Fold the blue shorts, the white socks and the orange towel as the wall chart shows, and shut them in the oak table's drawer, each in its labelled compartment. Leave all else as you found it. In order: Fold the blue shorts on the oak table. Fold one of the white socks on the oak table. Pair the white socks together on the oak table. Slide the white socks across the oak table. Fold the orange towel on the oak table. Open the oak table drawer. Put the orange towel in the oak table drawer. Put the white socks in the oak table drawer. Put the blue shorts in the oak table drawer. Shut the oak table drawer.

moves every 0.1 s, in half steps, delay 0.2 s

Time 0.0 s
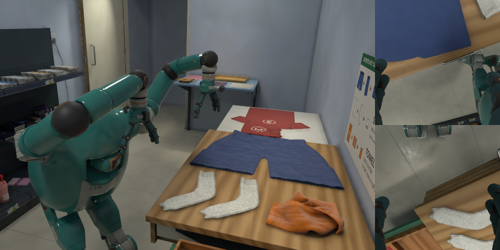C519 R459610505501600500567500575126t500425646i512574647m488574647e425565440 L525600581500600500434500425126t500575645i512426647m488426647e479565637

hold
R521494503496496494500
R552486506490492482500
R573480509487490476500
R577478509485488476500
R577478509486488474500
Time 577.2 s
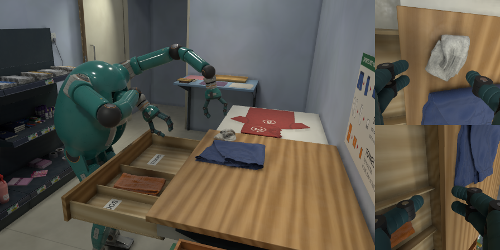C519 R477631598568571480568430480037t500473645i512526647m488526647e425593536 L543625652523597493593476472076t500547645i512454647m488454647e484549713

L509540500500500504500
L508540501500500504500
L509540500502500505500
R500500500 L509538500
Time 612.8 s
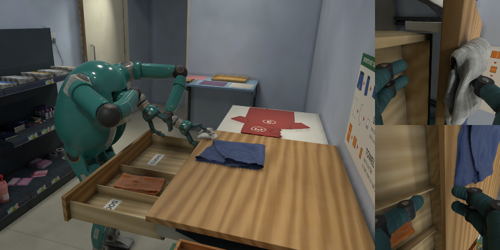C519 R476631598567571480568430480037t500473645i512526647m488526647e425593536 L525661654587542474541409488080t500550645i512452647m488453647e490579716

hold
Lt500497501
hold
L499502502500500500500t500496501
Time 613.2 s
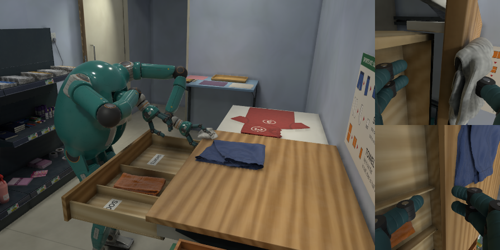C519 R476631598567571480568430480037t500473645i512526647m488526647e425593536 L525662654587542474540409488082t500551646i512452647m488453647e490580716

L497502501499500497500t500495500
L495504502499500493500
L494506504497500492500
L492504503497500492500t500495500
L492504503497500492500
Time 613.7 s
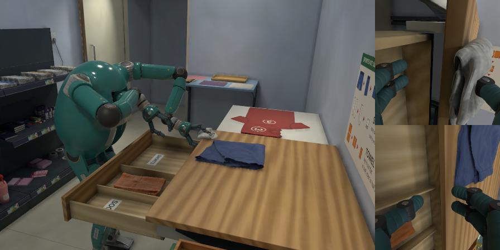C519 R476631598567571480568430480037t500473645i512526647m488526647e425593536 L524662654588539473537408489081t500551646i512452647m488453647e490582716

L492506503498500490500
L492506503498500490500t500494500
L492506503499500493500
L495504502500500496500
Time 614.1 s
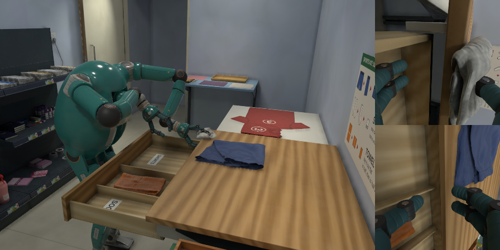C519 R476631598567571480568430480037t500473645i512526647m488526647e425593536 L523663655591532473531405491081t500550646i512452647m488453647e489585715

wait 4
Lt500494500
hold
hold
L503500499498500499500t500497500i500504500m500504500
L503496499499500497500t500499500
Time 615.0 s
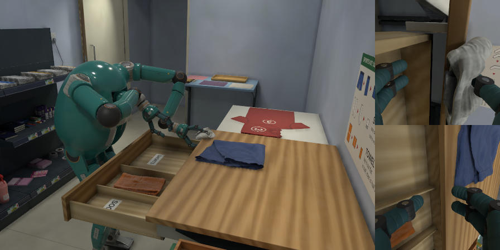C519 R476631598568571480568430480037t500473645i512526647m488526647e425593536 L522663655592529473528404492080t500549645i512452647m488453647e489588714

L503494499i500505500m500505500
L503494499i500505500m500505500
L503494499t500499500i500505500m500505500
L502494501t500499500i500505500m500505500
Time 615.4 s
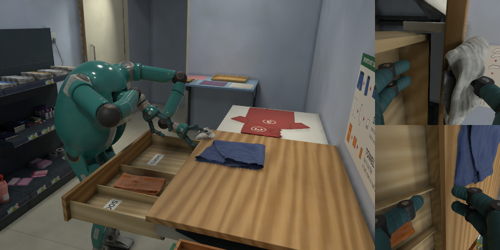C519 R476631598567571480568430480037t500473645i512526647m488526647e425593536 L522662655592528472526404492076t500549645i512457647m488457647e489588714

L502492501t500500501i500505500m500505500
L503494499t500501500i500505500m500505500
L501494498t500501500i500505500m500505500
L500494500t500500499i500505500m500505500
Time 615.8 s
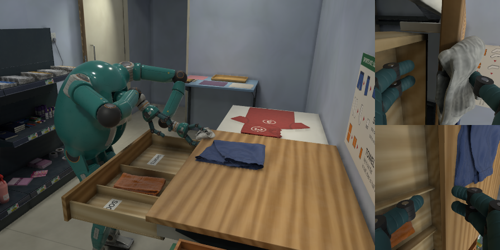C519 R477631598568571480568430480037t500473645i512526647m488526647e425593536 L523661655592528472526404492070t500549646i512462647m488463647e489587715

L500494500i500505500m500505500
L503494499i500505500m500506500
L503494499i500505500m500506500
L500494500i500506500m500506500
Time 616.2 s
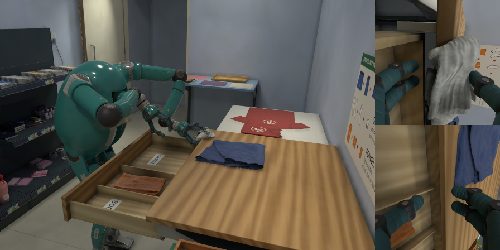C519 R477631598568571480568430480037t500473645i512526647m488526647e425593536 L523660655592528473527404492064t500549645i512468647m488468647e489586715

L500494500t500500501i500506500m500506500
L503494499i500506500m500506500
L503494499i500506500m500506500
L501494498i500506500m500506500
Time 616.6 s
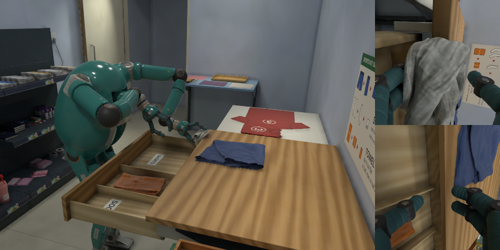C519 R476631598568571480568430480037t500473645i512526647m488526647e425593536 L523658655592528473526404492057t500549645i512475647m488475647e489585716

L500494500i500506500m500506500
L500496500i500506500m500506500e500492496
L502496501i500506500m500506500e500492496
L503494499i500506500m500507500
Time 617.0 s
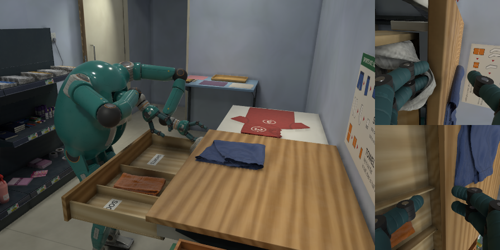C519 R476631598567571480568430480037t500473645i512526647m488526647e425593536 L523657655592528473526404492051t500549646i512482647m488482647e489584716

L500496500i500506499m500507499
L501494498i500506499m500507499
L503494499i500506500m500507500
Lm500506500
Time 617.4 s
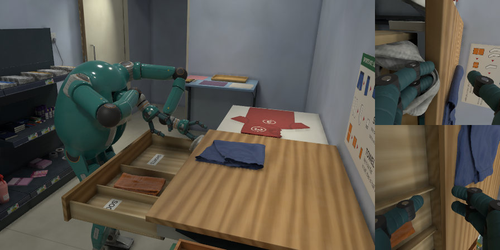C519 R476631598567571480568430480037t500473645i512526647m488526647e425593536 L523656654592528472527404492044t500549646i512489647m488489647e489582715

Li500505500m500506500
Li500505500m500506500
Li500505500m500505500
Lt500498500i500501500m500501500
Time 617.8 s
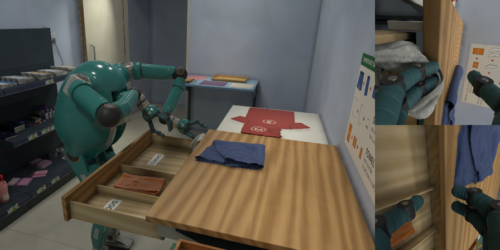C519 R476631598568571480568430480037t500473645i512526647m488526647e425593536 L523655654592528472527404492037t500549646i512495647m488495647e489581716

Lt500493500i500503499m500504498
Lt500496500i500503500m500503500
Lt500495500m500503500
Lt500496500m500501500
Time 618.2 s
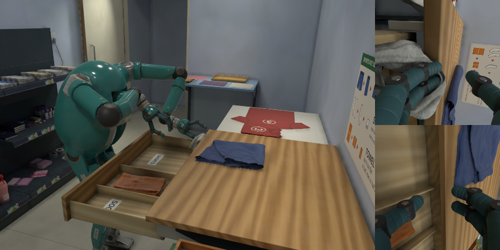C519 R476631598568571480568430480037t500473645i512526647m488526647e425593536 L523655654592528472527404492031t500545646i512498646m488497647e489582716

Lt500495500
Lt500495500
Lt500495500
Lt500495500
